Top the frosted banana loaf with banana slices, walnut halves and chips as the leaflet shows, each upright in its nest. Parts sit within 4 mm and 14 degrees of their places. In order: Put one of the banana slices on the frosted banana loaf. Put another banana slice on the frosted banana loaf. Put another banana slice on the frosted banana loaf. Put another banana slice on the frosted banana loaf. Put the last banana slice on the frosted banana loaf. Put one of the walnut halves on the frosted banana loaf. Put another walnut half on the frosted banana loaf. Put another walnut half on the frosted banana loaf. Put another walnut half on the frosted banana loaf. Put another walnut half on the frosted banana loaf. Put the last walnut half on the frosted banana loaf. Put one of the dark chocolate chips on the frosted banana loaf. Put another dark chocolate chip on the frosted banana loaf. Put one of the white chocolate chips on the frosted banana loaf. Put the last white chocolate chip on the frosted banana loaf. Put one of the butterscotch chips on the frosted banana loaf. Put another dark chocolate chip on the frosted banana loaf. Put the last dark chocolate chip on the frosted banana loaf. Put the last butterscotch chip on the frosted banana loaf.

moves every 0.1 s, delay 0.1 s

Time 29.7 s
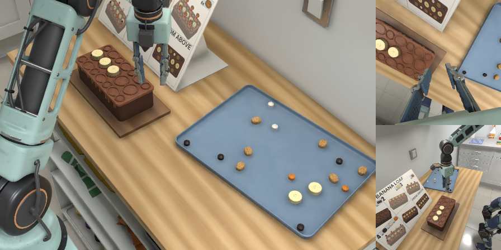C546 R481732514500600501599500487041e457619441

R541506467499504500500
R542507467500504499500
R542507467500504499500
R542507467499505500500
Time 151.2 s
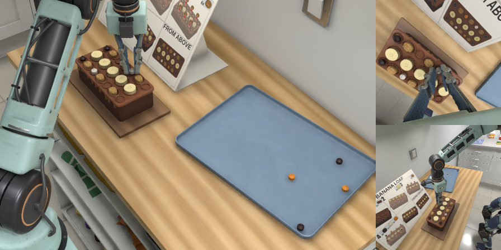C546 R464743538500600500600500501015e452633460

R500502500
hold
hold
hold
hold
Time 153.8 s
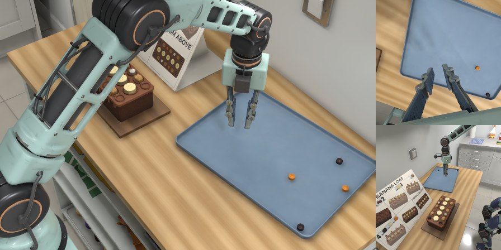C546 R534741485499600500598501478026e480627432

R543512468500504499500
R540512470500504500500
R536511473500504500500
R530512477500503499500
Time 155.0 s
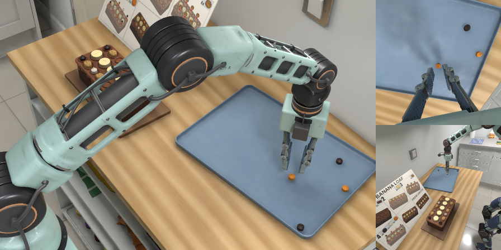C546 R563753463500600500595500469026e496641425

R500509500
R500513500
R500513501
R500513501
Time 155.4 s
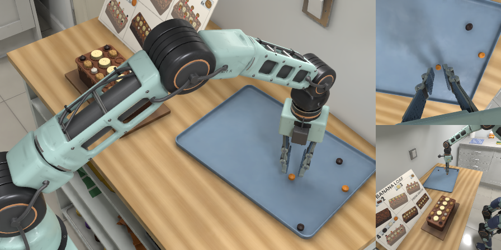C546 R563757463500600500595500469026e497642425

R500511500
R500508499
R500505500
R500503500
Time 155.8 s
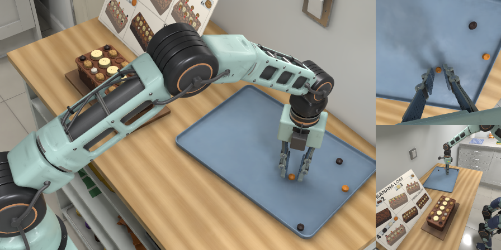C546 R563762463500600500595500469026e498645426

hold
hold
R500500500500500500486
hold
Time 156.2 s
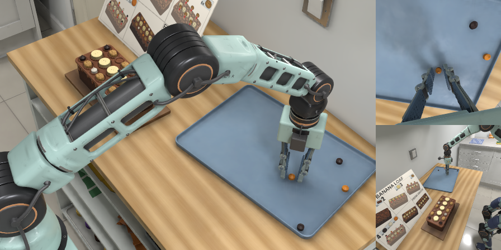C546 R563762463500600500595500469026e498645426

hold
hold
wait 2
R500496500
R500491500
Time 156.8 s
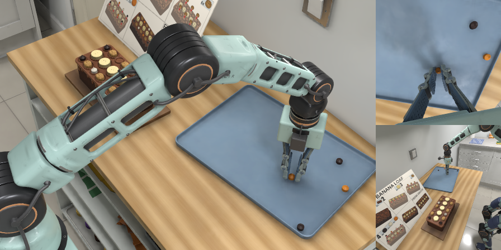C546 R563762463500600500595500469015e498645426

R498482501
R495475504500499500500
R483474514500497500500
R470479524500495501500
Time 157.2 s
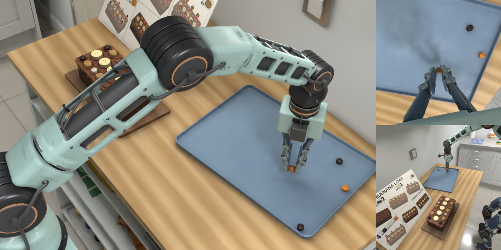C546 R561754465500600500596500470015e496641425

R461483530500494500500
R458485533500493500500
R458486533499493501500
R458487533499492501500
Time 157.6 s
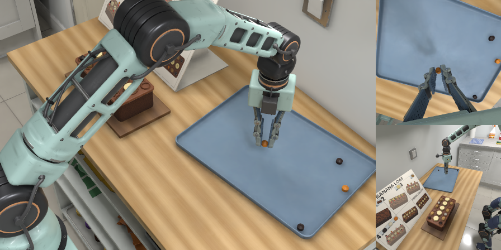C546 R544746478501600500598499480015e486632429

R457487534500492501500
R457487534500492500500
R458488534500492500500
R457488534500491501500
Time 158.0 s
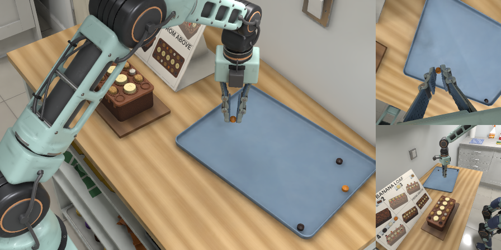C546 R526740493501600500600499492015e477627434

R457488534500491501500
R457488534500491501500
R456489535501491500500
R456490535501492500500
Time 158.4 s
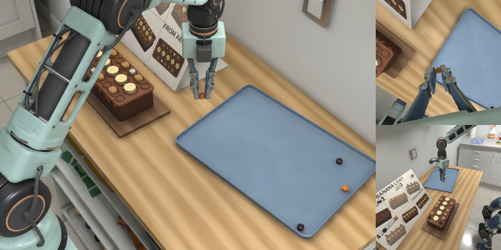C546 R507735508500600500600500505015e470625440

R456493534500492501500
R456496535500491501500
R457499534500492500500
R457501534501492500500
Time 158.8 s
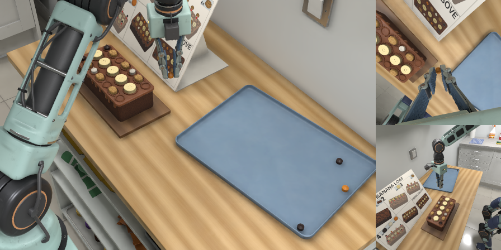C546 R488732524500600500598500518015e463626447

R456503535501492500500
R456503536501492500500
R458503533500493500500
R461504531500494500500
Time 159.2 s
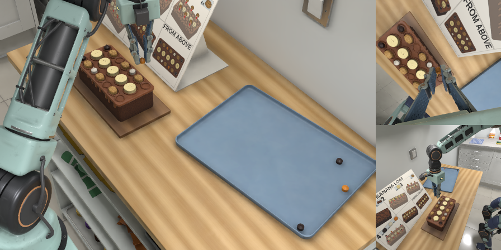C546 R469733539500600500596500530015e456631456

R467505526501495500500
R475506520501496500500
R484506513
R492507507
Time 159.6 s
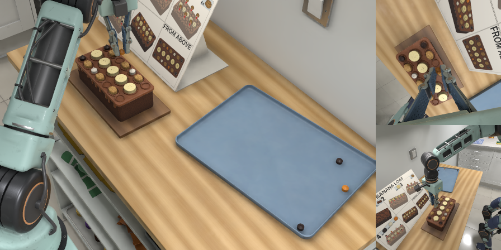C546 R456736549500600500593500536015e450639465

R497505502500499501500
hold
hold
hold
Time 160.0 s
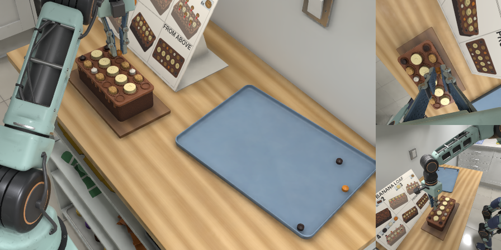C546 R455737550499600500593501537015e449641467

R500503500
R500506500
R500509501
R499510501
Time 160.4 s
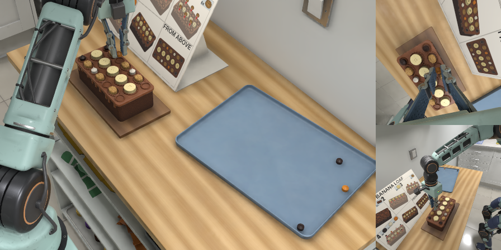C546 R455739550499600500593501537015e449641467

R499509500
R500507500500500499500
R501505500
R500503500
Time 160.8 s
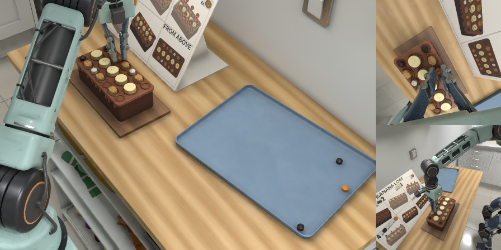C546 R455743551500600500593500537015e449643468

R500501500
R500500500500500500510
R500501500500500500504
hold
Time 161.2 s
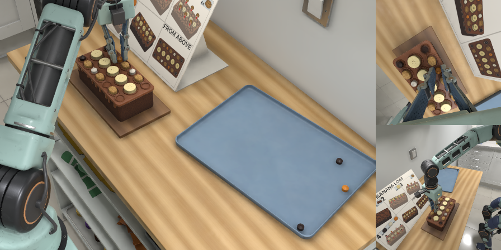C546 R455743551500600500593500537021e449643468

hold
hold
hold
hold
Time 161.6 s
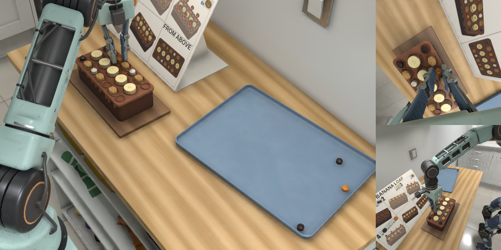C546 R455743550500600500593500537019e449643468

hold
hold
R500499500
R500496500
R501491500
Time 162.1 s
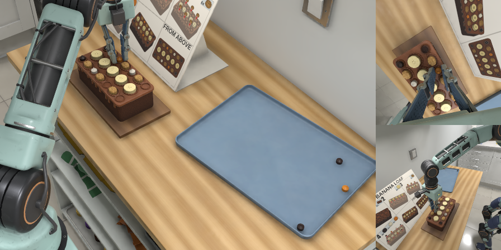C546 R455743550500600500593500537019e449643468

R502482499500501500500
R507477496500502500507
R520481489501504501500
R534490482501507501500
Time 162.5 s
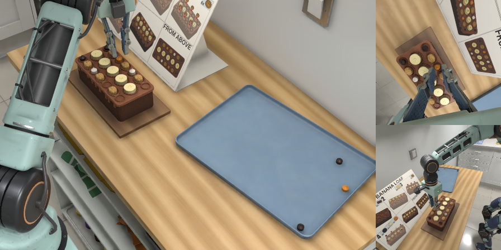C546 R456736550500600500594500535020e449640466

R544495476501509500500
R546497474501510500500
R548497474501511501500
R548498475501512501500
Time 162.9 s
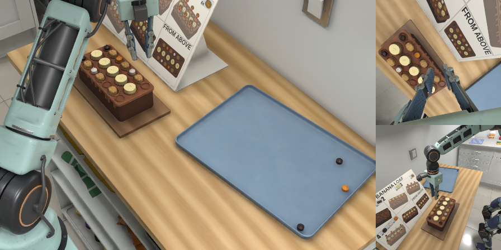C546 R473733540500600502597500524026e457633458

R548500474501512500500
R547501474501512500500
R549504474501513500500
R548505475501513500500
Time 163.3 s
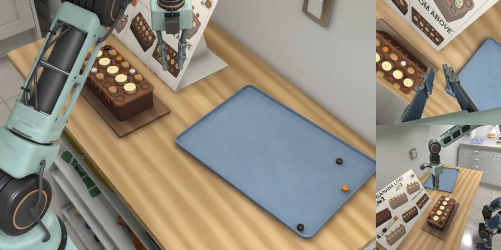C546 R494733529500600504600500506026e464630450

R546506475501513500500
R546506474501513499500
R547507474501513499500
R547507475501513499500
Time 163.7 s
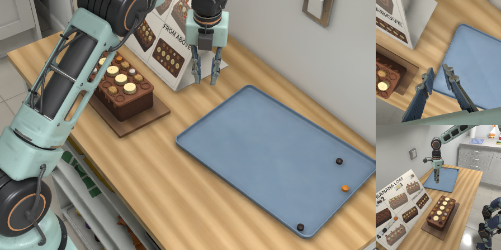C546 R515735517501600506599500485026e472630444

R548507474501513500500
R548507474502513499500
R548508474502513499500
R546508476501513499500
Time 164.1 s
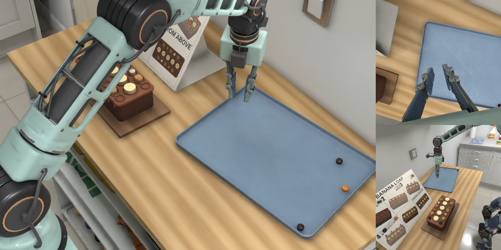C546 R536739506503600508594500466026e480633440

R547509475501513499500
R547509474501513499500
R548509474502513499500
R547509475502512498500
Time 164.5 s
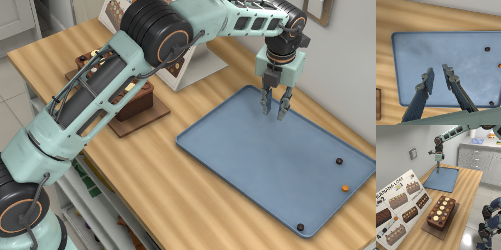C546 R556742494505600508586500448026e489640437

R547510475501511498500
R547510475501511499500
R544510477501510499500
R541509478501509498500
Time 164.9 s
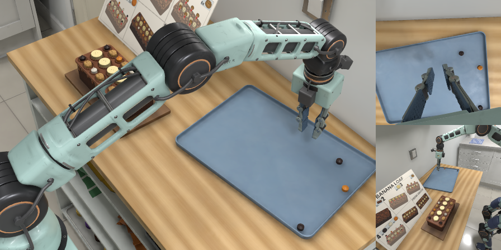C546 R576746483507599509575501434026e499652433

R533511482501507498500
R525512487500506499500
R514512493500504499500
R506509498500502499500
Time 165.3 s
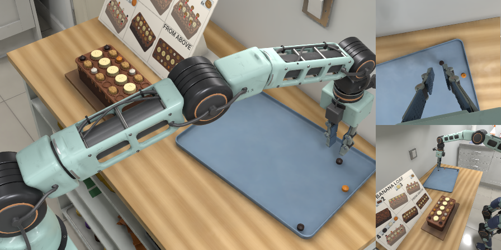C546 R591751475509599509567501426026e506668431

R502504500
hold
hold
hold
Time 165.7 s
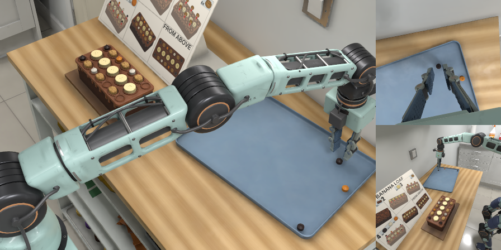C546 R592754474510599509566500425026e506671431

R500504500
R500508500
R500512500
R500514500
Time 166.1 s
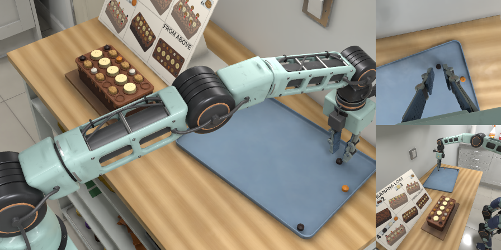C546 R592756474510599509566500425026e506671431

R501513500
R501511500
R500508500
R500505500
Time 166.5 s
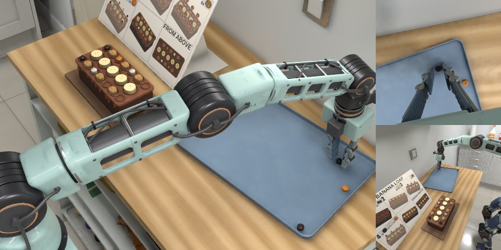C546 R592761474510599509566500425026e507674431

R500502500
R500501500
hold
hold
R500500500500500500486
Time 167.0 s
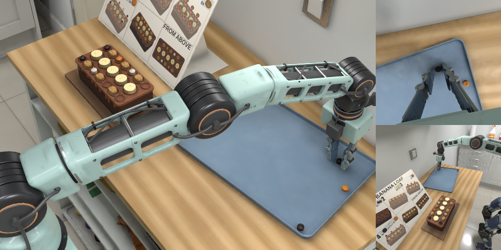C546 R592762474510599509566500425026e507675431

hold
hold
hold
hold
hold
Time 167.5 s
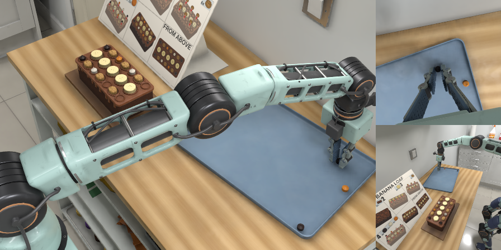C546 R592762474510599509566500425015e507675431

R500496501
R500491501
R498481501
R494475501500499500500
R480475505500497500500
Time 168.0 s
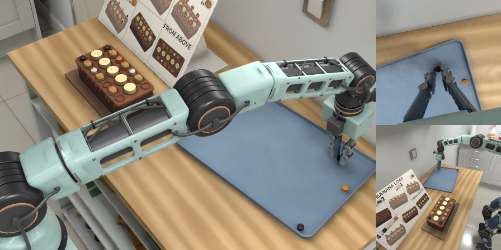C546 R592758475510599509566500425015e507672431

R464481509500495500500
R453486512500493500500
R449488513500492501500
R445489514499491501500
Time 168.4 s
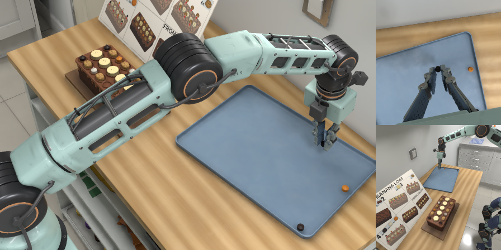C546 R579750478511599510571500430015e499651431

R446489513499491501500
R446490514500491501500
R447490513500491501500
R445490514499490501500
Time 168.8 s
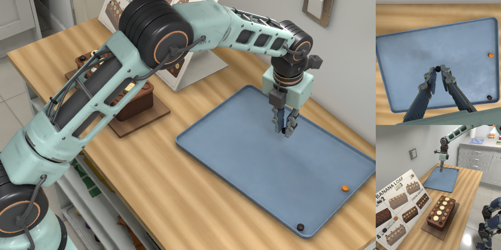C546 R556745484509599512580499440015e486633431

R446490514499490501500
R446491515500490501500
R448492514500490501500
R447492514499490501500
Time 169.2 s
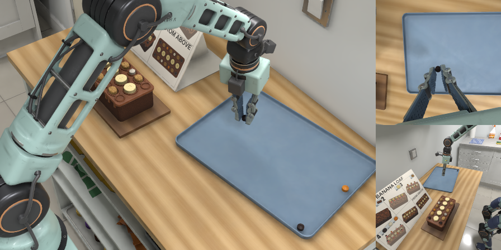C546 R532740491508599513588499452015e474622430

R445492515499489501500
R445493515500490501500
R446494514500490501500
R446494514500490501500
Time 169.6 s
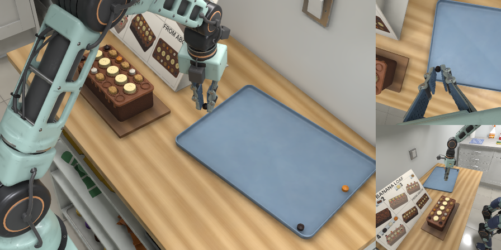C546 R508737498505599513594499466015e464615430

R446494515500490501500
R447495514500491501500
R446496514499491501500
R447499514499492500500
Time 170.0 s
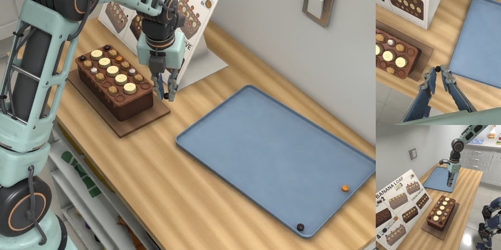C546 R485734504503599514598500481015e455612430

R452501513500493500500
R459504511500494501500
R469506508500495501500
R480507506
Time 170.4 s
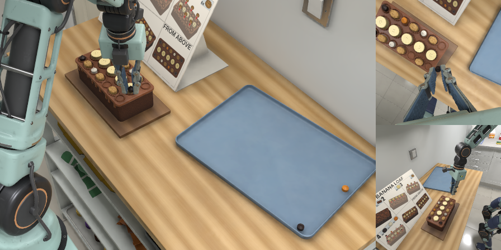C546 R464735510502599514600499491015e448611433

R489507504
R495504501500499501500
R499501500
hold
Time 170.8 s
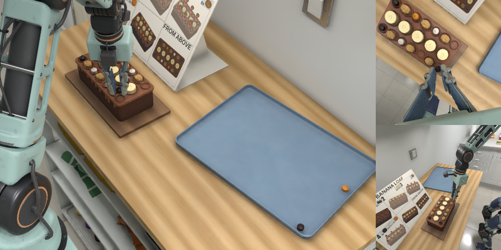C546 R458737512501599513600500494015e447612435

R500500500501500500500
hold
hold
R501503501
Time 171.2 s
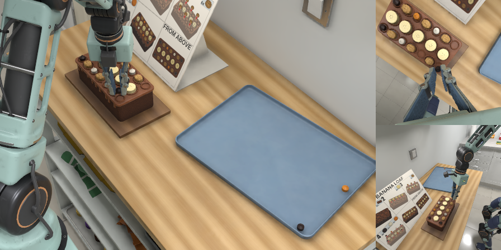C546 R458737511500599514600500495015e447611435

R500506501
R500508500
R500510500
R500509500
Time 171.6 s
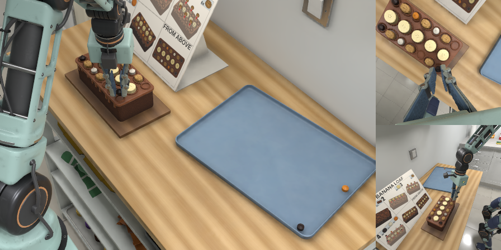C546 R458739512500599514600500495015e447612436

R500507500
R500504500
R500503500
hold
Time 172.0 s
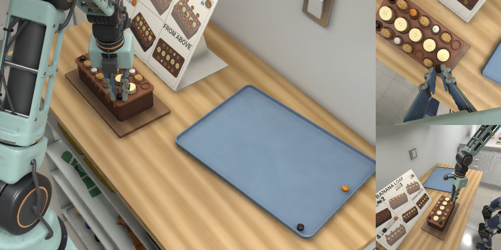C546 R458743512500599514600500495015e448613438

R500501500500500499510
R500501500500500500504
hold
R500501500
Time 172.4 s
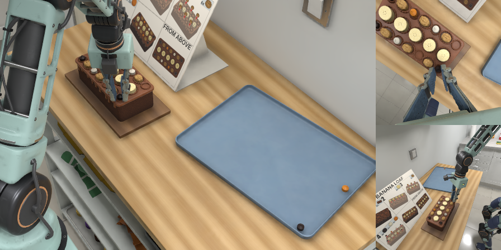C546 R458743512501599514600500495019e448613438

hold
hold
hold
R500496500
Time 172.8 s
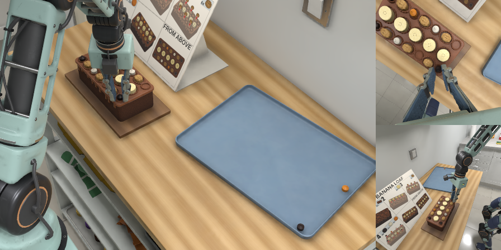C546 R458743512500599514600500495019e448614438

R500491499
R502482498
R506477495499501500507
R519482486499502500500
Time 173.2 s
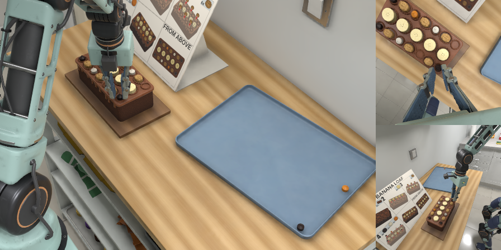C546 R458739511500599514600500495019e447612435

R531491477499503500500
R540497470499503500500
R542500469498504500500
R544503467498505500500
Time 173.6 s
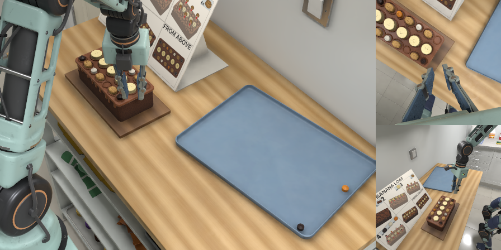C546 R470734502501599513600500491026e449609428

R543504467498504500500
R543505467498504500500
R543505467498505500500
R543505467498505500500
